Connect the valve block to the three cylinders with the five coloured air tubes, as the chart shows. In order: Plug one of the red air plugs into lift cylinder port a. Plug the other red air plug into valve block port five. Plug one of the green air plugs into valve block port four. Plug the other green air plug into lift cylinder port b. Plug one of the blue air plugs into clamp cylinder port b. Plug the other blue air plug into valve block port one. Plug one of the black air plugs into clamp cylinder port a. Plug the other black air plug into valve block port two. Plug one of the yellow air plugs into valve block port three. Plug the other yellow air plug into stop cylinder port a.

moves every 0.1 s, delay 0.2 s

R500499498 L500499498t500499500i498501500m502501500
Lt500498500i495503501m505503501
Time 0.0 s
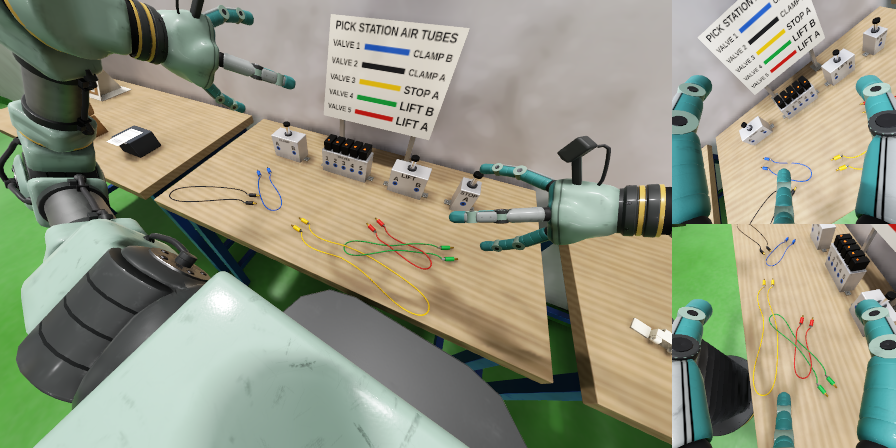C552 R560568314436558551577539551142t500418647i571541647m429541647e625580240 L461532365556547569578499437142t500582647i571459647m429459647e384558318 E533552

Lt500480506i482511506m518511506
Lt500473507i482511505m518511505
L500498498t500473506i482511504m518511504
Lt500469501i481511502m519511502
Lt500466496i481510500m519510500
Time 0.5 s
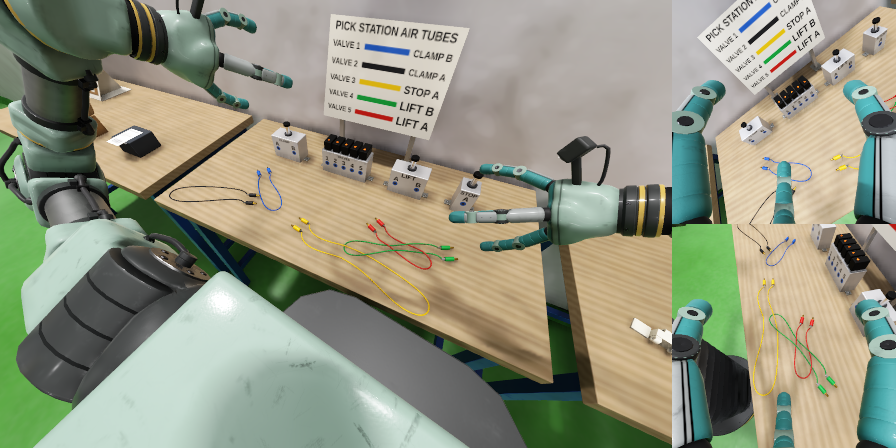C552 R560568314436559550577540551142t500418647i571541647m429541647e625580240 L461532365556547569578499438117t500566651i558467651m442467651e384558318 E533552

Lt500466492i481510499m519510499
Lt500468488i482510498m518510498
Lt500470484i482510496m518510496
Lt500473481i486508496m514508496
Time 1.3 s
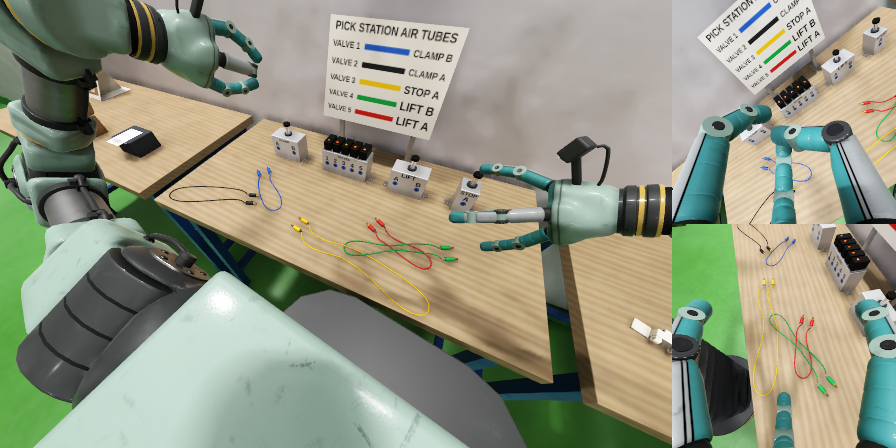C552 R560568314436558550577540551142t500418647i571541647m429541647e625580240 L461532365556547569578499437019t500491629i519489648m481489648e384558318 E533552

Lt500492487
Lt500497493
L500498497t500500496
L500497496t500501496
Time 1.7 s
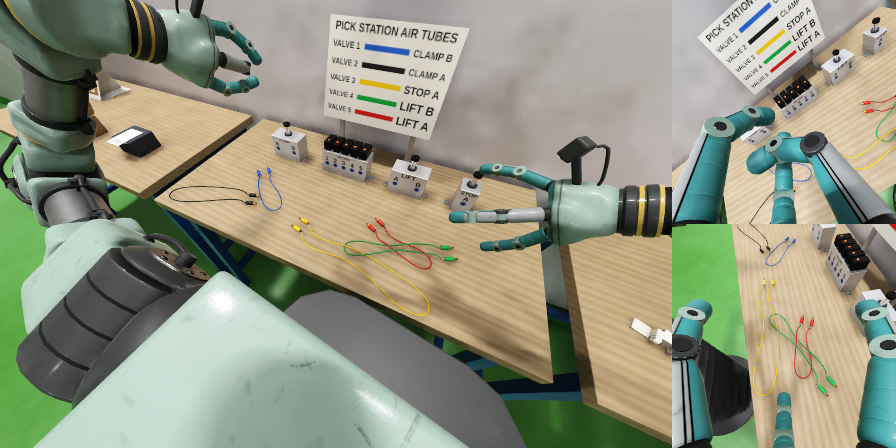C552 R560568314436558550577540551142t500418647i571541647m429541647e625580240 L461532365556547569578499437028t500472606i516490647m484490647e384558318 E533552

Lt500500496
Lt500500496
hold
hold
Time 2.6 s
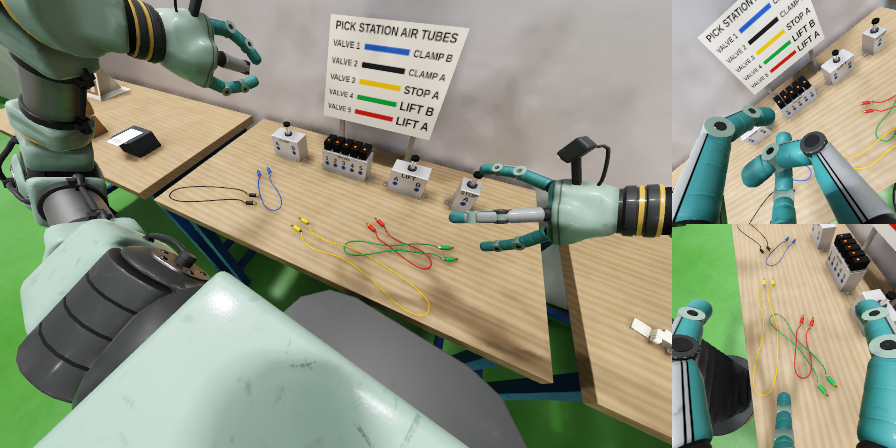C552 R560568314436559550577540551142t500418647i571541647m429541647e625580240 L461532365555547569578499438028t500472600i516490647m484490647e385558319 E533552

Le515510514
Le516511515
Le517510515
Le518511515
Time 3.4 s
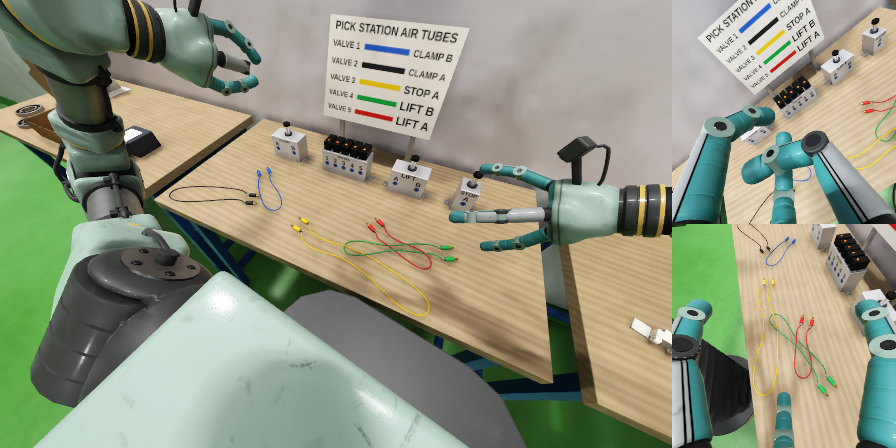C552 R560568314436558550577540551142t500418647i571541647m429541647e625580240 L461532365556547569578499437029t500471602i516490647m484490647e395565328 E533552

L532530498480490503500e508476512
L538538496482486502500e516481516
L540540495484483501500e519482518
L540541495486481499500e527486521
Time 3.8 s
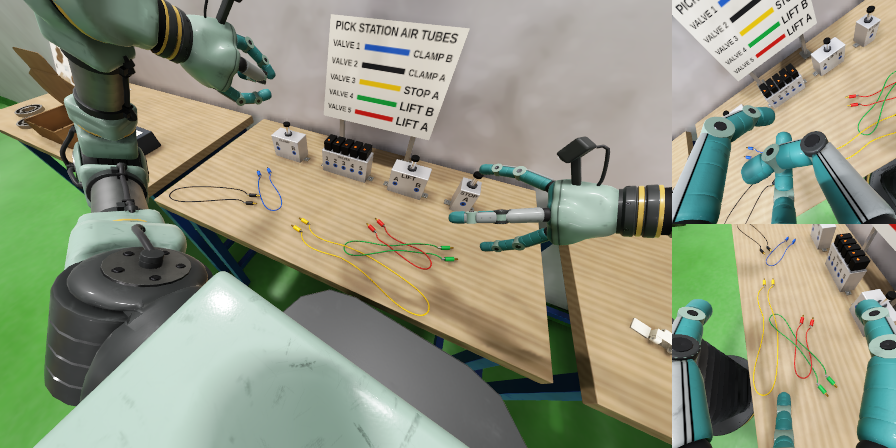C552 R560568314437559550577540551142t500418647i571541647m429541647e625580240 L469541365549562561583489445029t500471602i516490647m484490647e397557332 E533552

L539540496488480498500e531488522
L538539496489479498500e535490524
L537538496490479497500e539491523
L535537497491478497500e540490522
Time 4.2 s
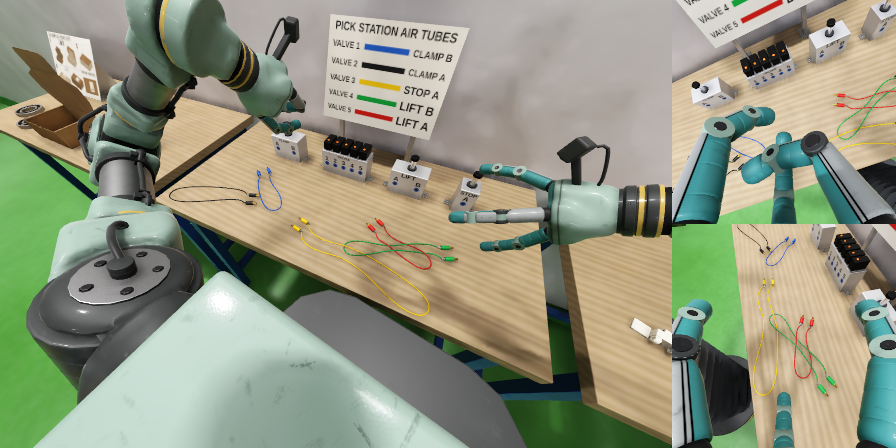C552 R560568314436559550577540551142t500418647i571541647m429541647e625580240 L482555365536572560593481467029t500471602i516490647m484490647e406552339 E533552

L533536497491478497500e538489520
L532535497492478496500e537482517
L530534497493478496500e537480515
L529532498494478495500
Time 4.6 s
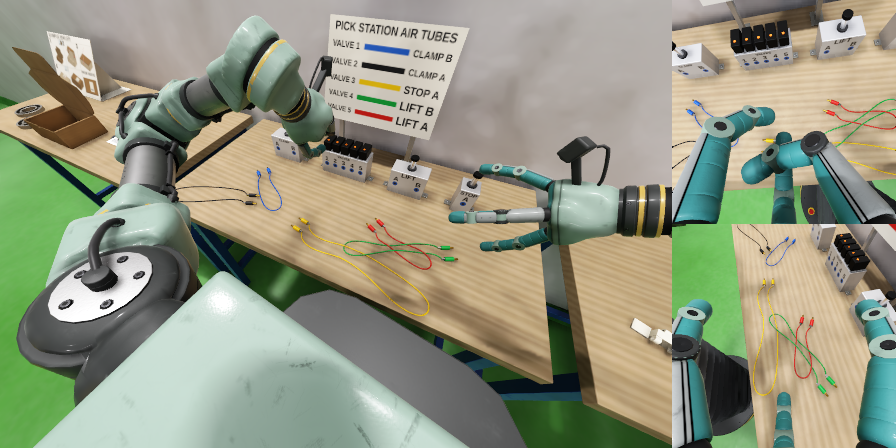C552 R560567314436559550577540551142t500418647i571541647m429541647e625579240 L494568364523577559597476494029t500471602i516490647m484490647e419547346 E533552

L528533498494477495500
L527532498494477494500
L527531498495477494500
L526530498495477494500
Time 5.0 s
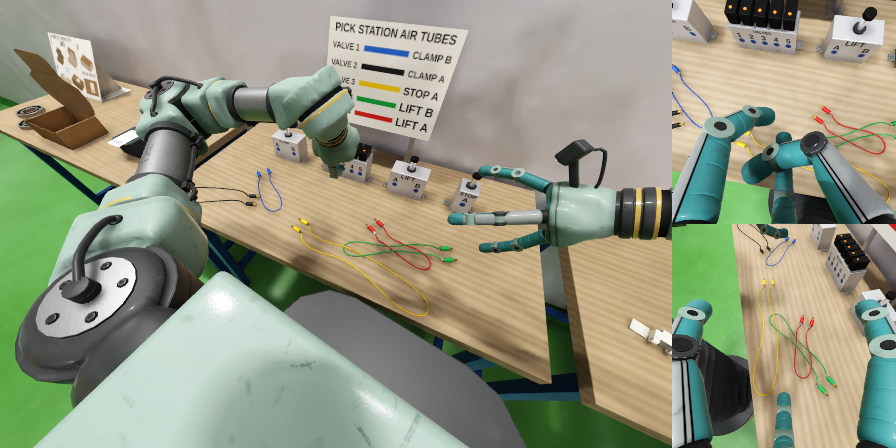C552 R560569314436558550577540551142t500418647i571541647m429541647e625580240 L503581364512581558593471521029t500471602i516490647m484490647e432543351 E533552

L525530498496477494500
L524529498496477494500e538502505
L523528498497477493500e537502503
L522527499498477493500e538500501
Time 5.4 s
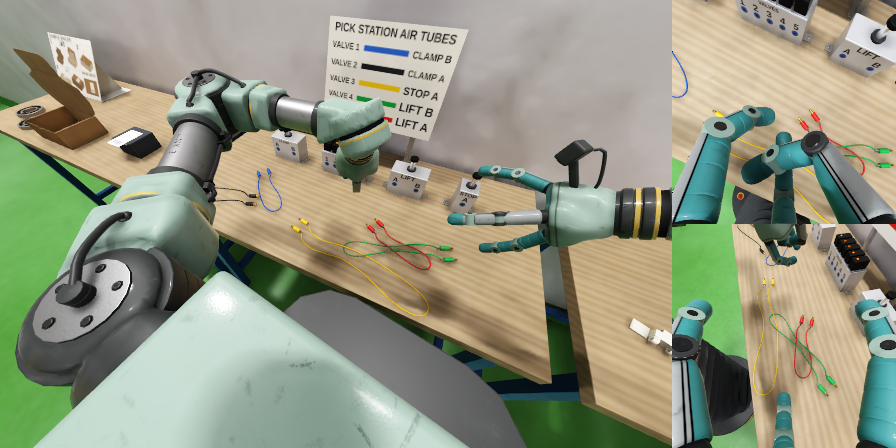C552 R560569314436558550577540551142t500418647i571541647m429541647e625580240 L512592364502583555582467547029t500471602i516490647m484490647e445542353 E533552

L521526499498477493500e536502500
L520526499499477493500e536504499
L519526499499477493500e535506498
L519526499500477493500e534506497
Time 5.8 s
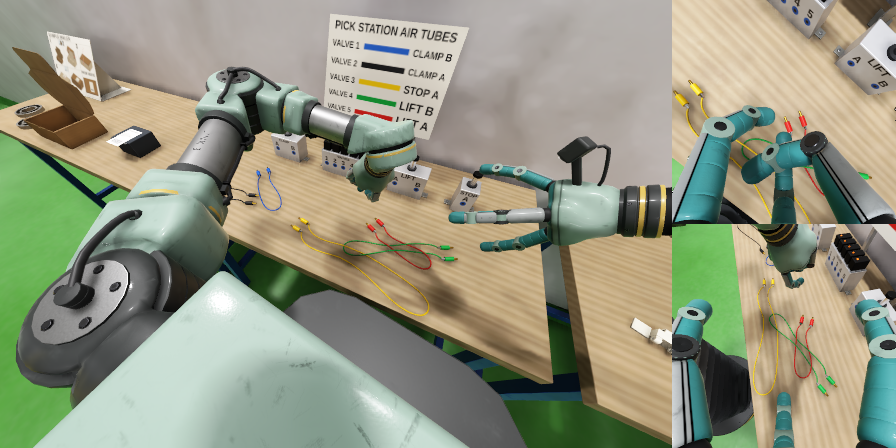C552 R560567314436558550577540551142t500418647i571541647m429541647e625579240 L519600364494585552563463568029t500471602i516490647m484490647e458541354 E533552

L518526499500477493500e533505496
L517526498500477493500e533505495
L517523499501477493500e530506495
L516523499502477492500e529506494
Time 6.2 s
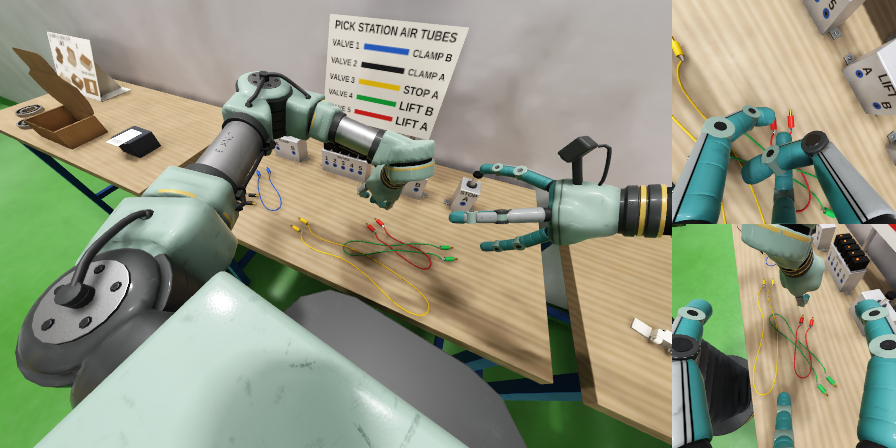C552 R560567314436558550577540551142t500418647i571541647m429541647e625579241 L525609364486586549539459582029t500471602i516490647m484490647e469542353 E533552

R499499499 L515524499502477493500e529507493
L514524499503478493500e529506493
L513523499503478493500e528509492
L512522499504478493500e524512492
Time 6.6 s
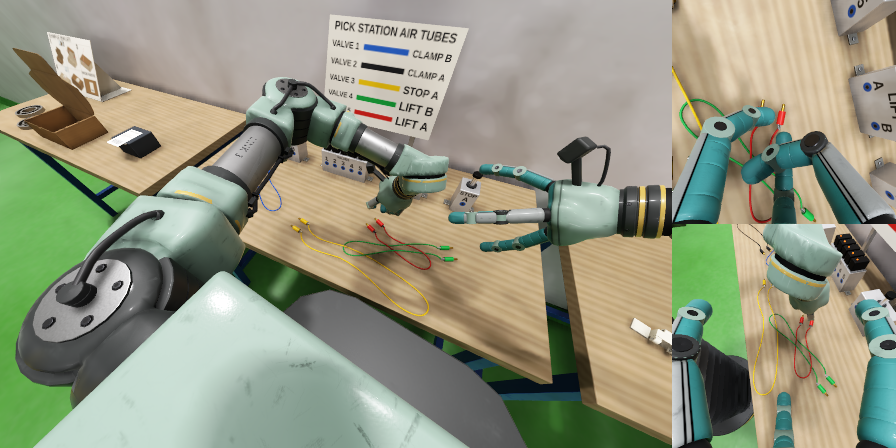C552 R560568314436558550577540551142t500418647i571541647m429541647e625580240 L531619364480586546512455589029t500471602i516490647m484490647e479545351 E533552

L511522499504477493500e525514491
L510521499505477493500
L509520500506477493500
L507520499506478493500
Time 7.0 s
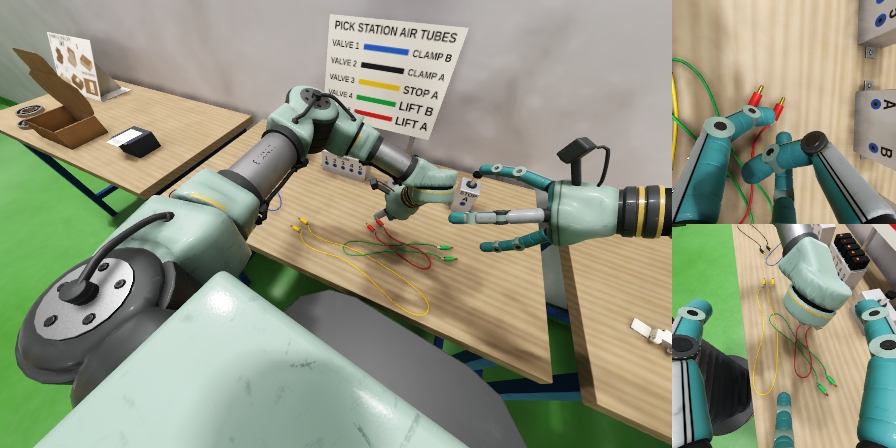C552 R560568314436558550577540551142t500418647i571541647m429541647e625580240 L535627364475586544485451586029t500471602i516490647m484490647e487548348 E533552

L505519500507479494500e517516491
L503515500507481494500e515511492
L501512500506484496500
L499506500504490497500
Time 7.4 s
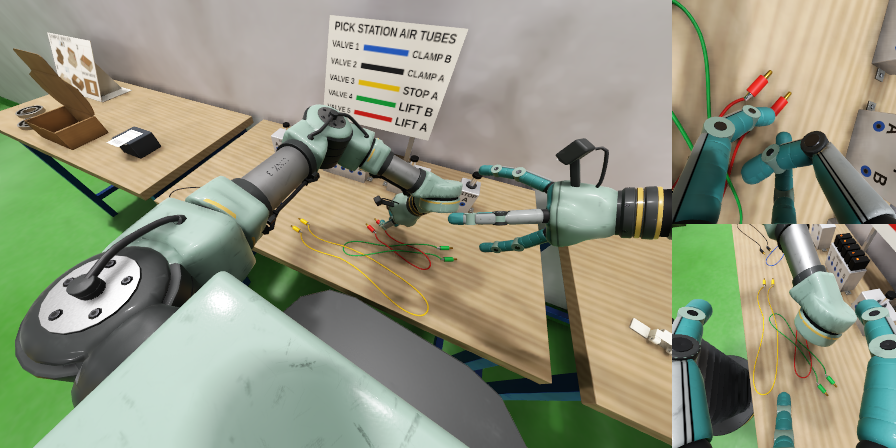C552 R560568314436558550577540551142t500418647i571541647m429541647e625580240 L538634364470585543460447575029t500471602i516490647m484490647e493554345 E533552

hold
L498500499501499499500
hold
hold
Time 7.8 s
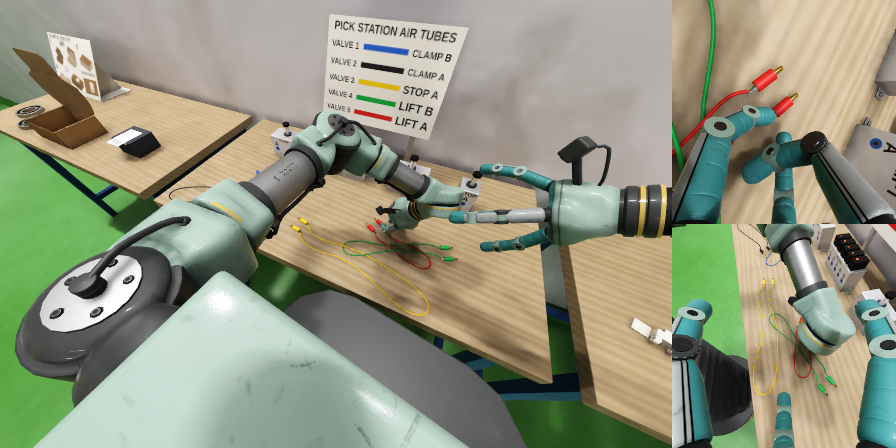C552 R560568314436558550577540551142t500418647i571541647m429541647e625580240 L538636364467584544450445568029t500471602i516490647m484490647e494555344 E533552

L496503502
L494507505
L491512509
L491513510
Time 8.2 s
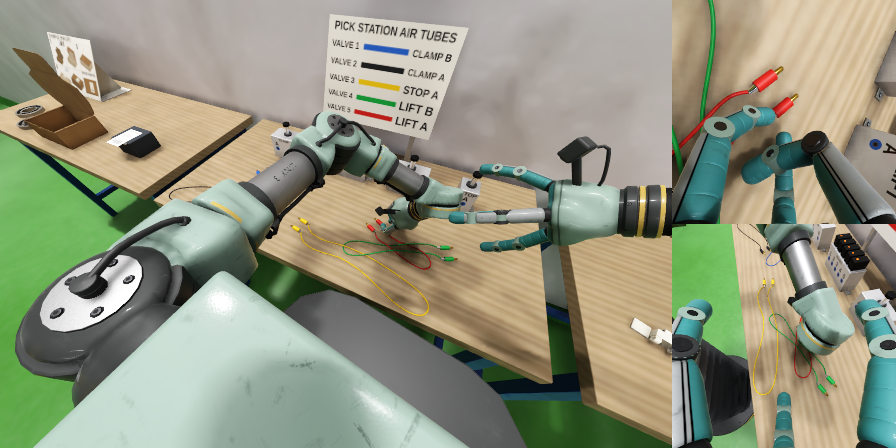C552 R560568314436558550577540551142t500418647i571541647m429541647e625580240 L538637365468584544450445567029t500471602i516490647m484490647e494556345 E533552

L492513508
L494511506
L496508503500501500500
L497506501
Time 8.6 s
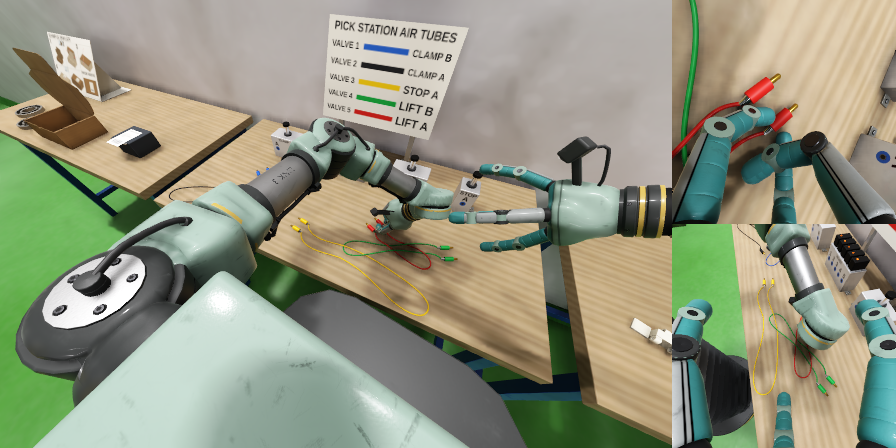C552 R560568314436558550577540551142t500418647i571541647m429541647e625580240 L535642368467584544450445567029t500471602i516490647m484490647e492559345 E533552

L497505500i501498501m498498501
Li502495502m497496502
Li503492503m496493503
Li504489503m495490503
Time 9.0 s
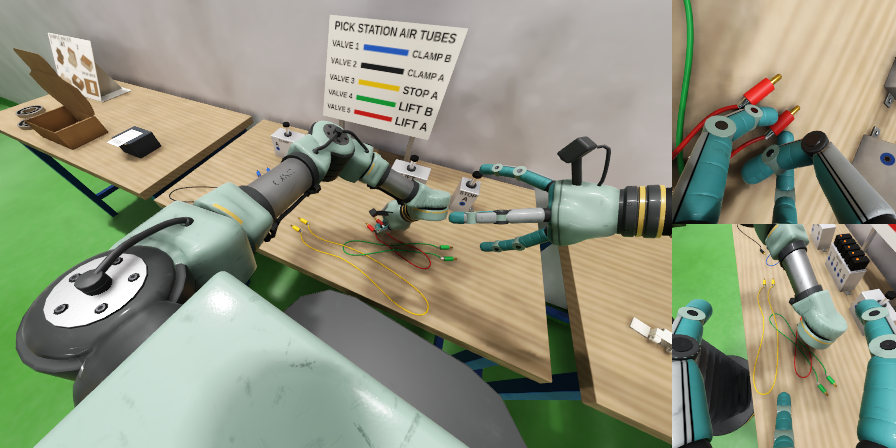C552 R560568314436558551577540551142t500418647i571541647m429541647e625580241 L535643369468584544451445568026t500471602i516493646m484493646e491560346 E533552

Li505487504m494488504
Li506485504m493486504
Li492504500m508504500
Li488507496m512507496
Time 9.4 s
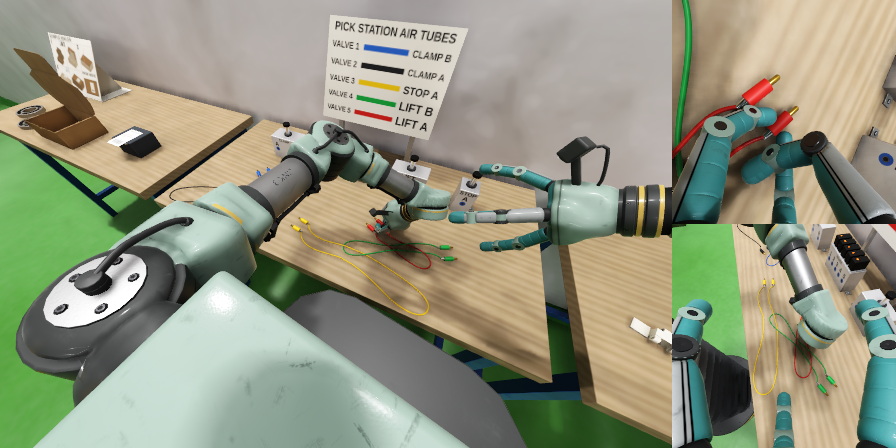C552 R560568314436558550577540551142t500418647i571541647m429541647e625580241 L535643369468584544450445567028t500471602i516491646m485491646e492560346 E533552

hold
Li493501497m507501497
Li493497499m506497499
L497501500i494496499m505496499
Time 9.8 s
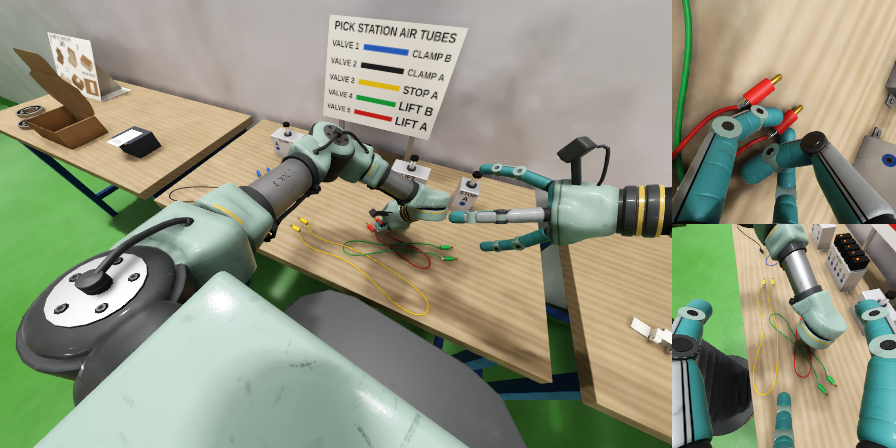C552 R560568314436558550576540551142t500418647i571541647m429541647e624580240 L535644368468584544451445568020t500471602i513498645m488498645e491561345 E533552

hold
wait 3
Lt500501498i483504491m516504492
Lt500501499
hold
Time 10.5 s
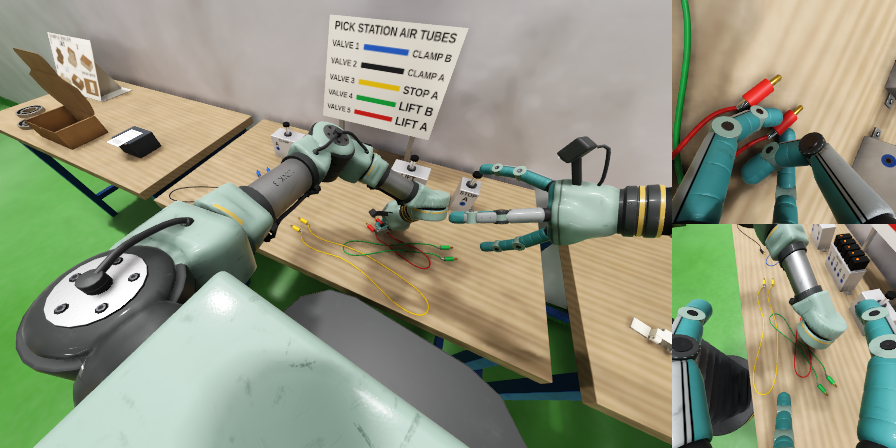C552 R560568314436558550577540551142t500418647i571541647m429541647e625580240 L535644369468584544451445568020t500471602i512497645m488497645e491561345 E533552

Lt500500501i484502493m516502493
Lm516501493
Lt500500501
hold
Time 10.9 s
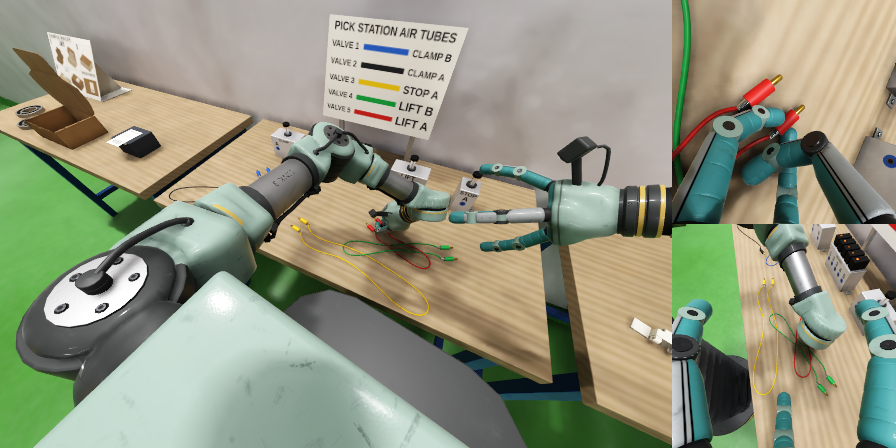C552 R560568314436558550577540551142t500418647i571541647m429541647e625580240 L535644368468584544451445568019t500472601i512499644m488499644e491561345 E533552

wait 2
L498491500500502499500
L498482501500505498500
L499469505501511497500
L500463507501517497500
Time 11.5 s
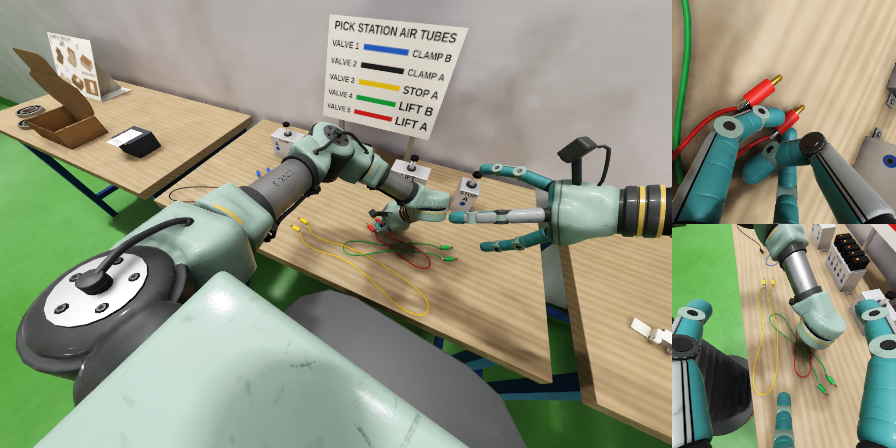C552 R560568314436558550577540551142t500418647i571541647m429541647e625580240 L535643368468584544451446568019t500472602i512499645m488498645e490559346 E533552

L501464511501521497500
L502470513500522497500
L503477516500522496500
L504483517500521496500
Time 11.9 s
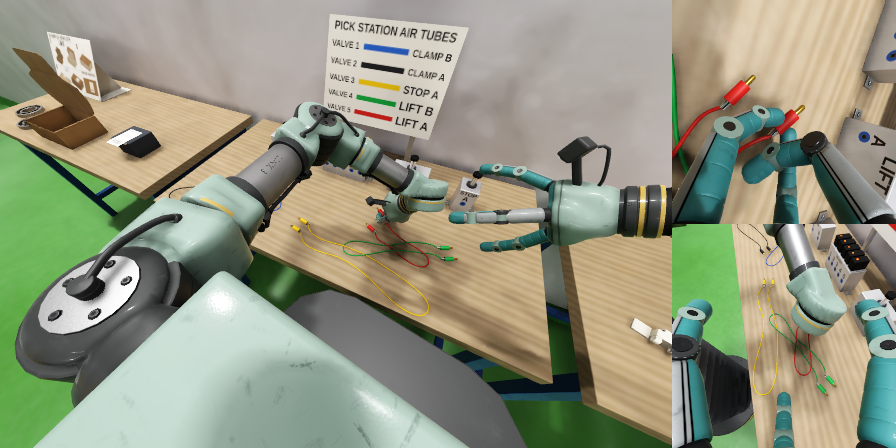C552 R560568314436558550577540551142t500418647i571541647m429541647e625580240 L535632371481584550463446576019t500472602i512498645m488498645e483550349 E533552

L503489513500515497500
L501494506
hold
hold
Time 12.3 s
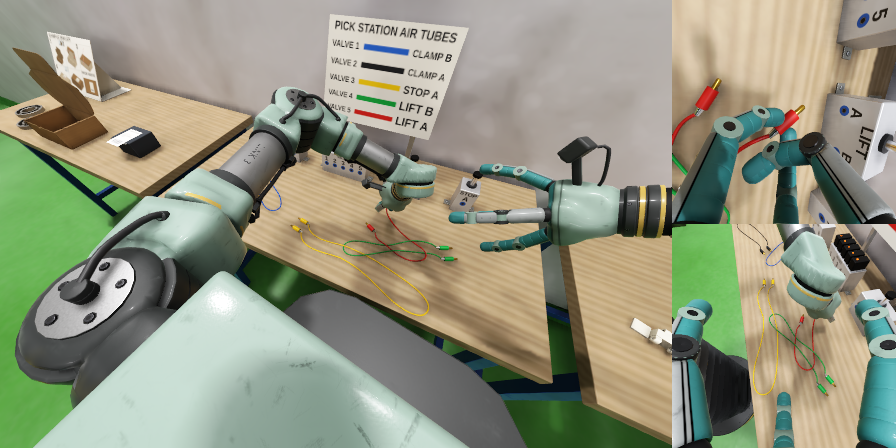C552 R560568314436558550577540551142t500418647i571541647m429541647e625580240 L537627377495585553479448582019t500472602i512498645m488498645e476548351 E533552

hold
hold
hold
L498499501
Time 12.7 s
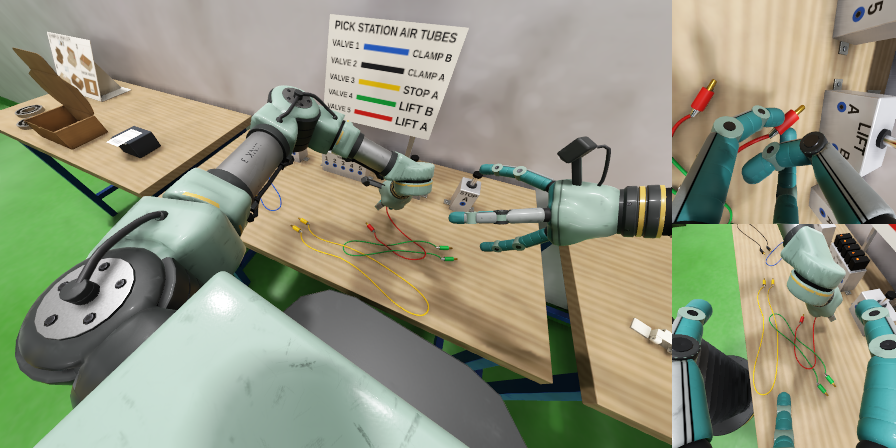C552 R560568314436558550577540551142t500418647i571541647m429541647e625580240 L537627377496585553479448583019t500472602i512498645m488498645e475548351 E533552

hold
hold
L498499499
hold
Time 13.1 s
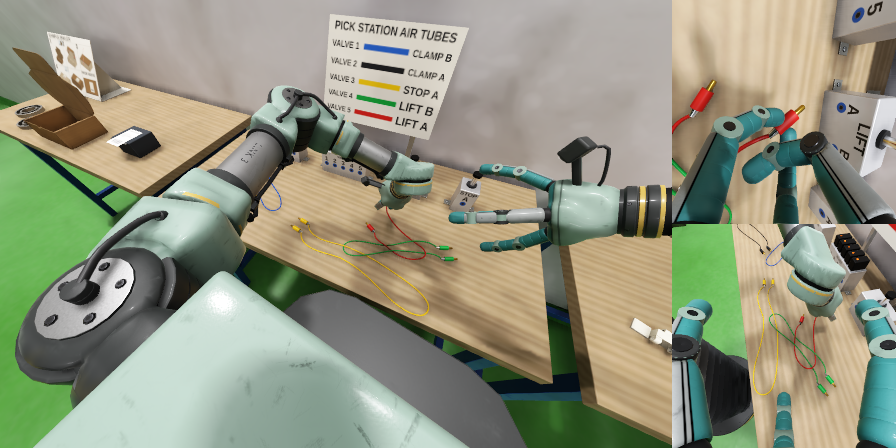C552 R560568314436558550577540551142t500418647i571541647m429541647e625580240 L537627377496585553479448583019t500472602i512498645m488498645e475548351 E533552

hold
L499499499
hold
hold
hold
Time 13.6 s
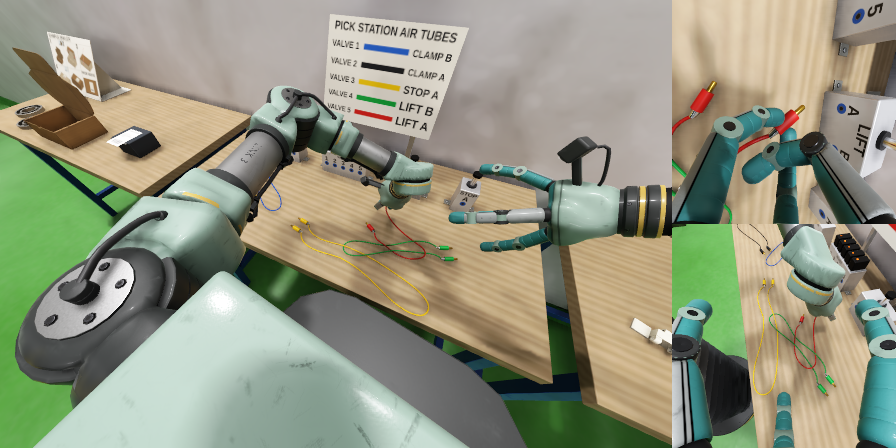C552 R560568314436558550577540551142t500418647i571541647m429541647e625580240 L537627377496585553479448583019t500472602i512498645m488498645e475548352 E533552

L501497506500507499500
L503495513500514498500
L504495519500520497500
L504497521499522497500
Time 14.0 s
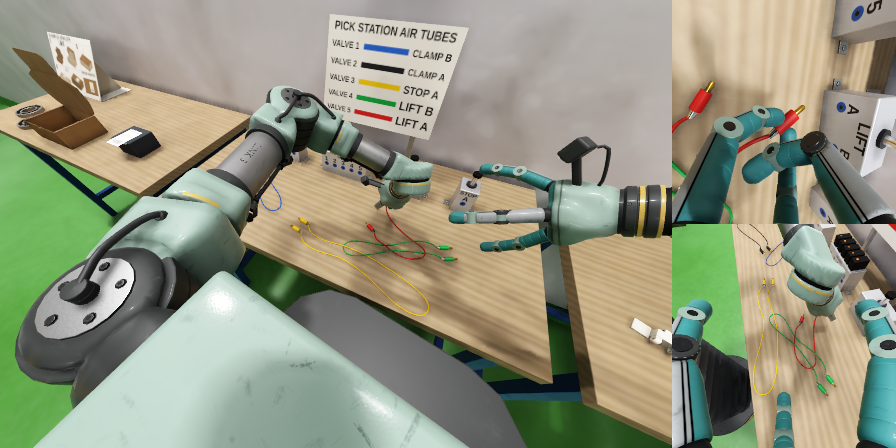C552 R560568314436558550577540551142t500418647i571541647m429541647e625580240 L538626379500585553484448584019t500472602i512498645m488498645e473548352 E533552

L505501522499523497500
L506503523499522497500
L507507523499522497500
L508509523498522496500
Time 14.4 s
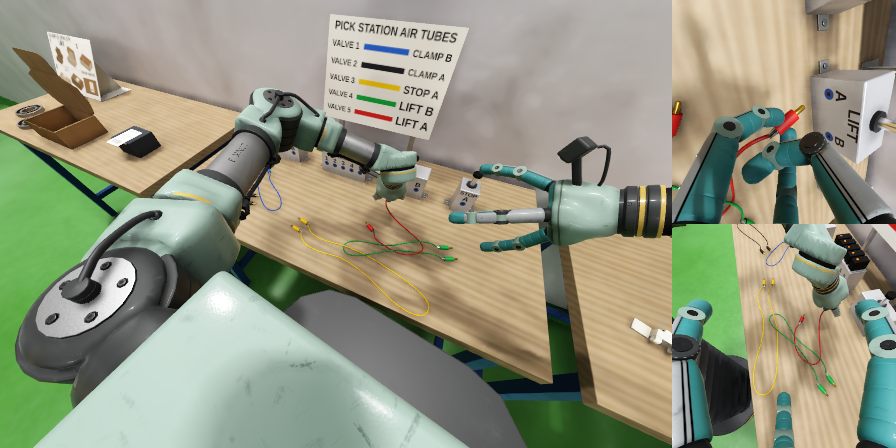C552 R560568314436558550577540551142t500418647i571541647m429541647e625580240 L540627386516585550505449586019t500472602i512498645m488498645e465550353 E533552

L507513522498520496500
L506514521498517496500
L504513516499513497500
L503509510500509498500
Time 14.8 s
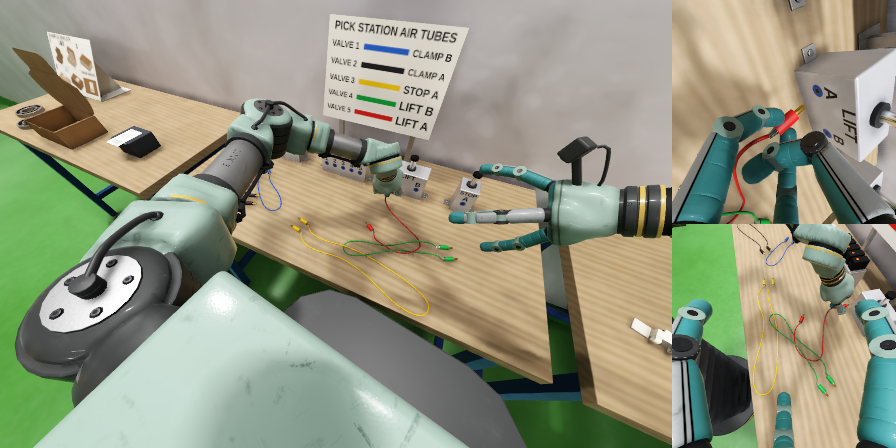C552 R560568314436558550577540551142t500418647i571541647m429541647e625580240 L543630393529586543521451584019t500472602i512498645m488498645e462553353 E533552

L502505504
L501501501
hold
hold
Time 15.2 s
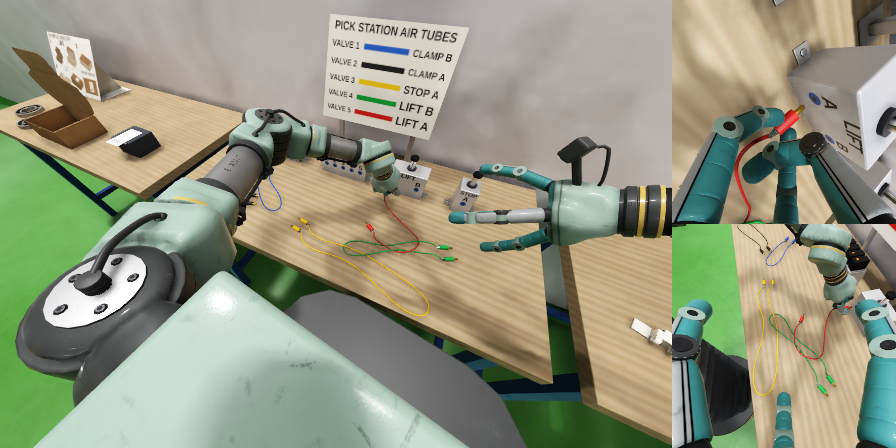C552 R560568314436558550577540551142t500418647i571541647m429541647e625580240 L544634397535585539529450582019t500472602i512498645m488498645e461558353 E533552

hold
hold
hold
L500499497
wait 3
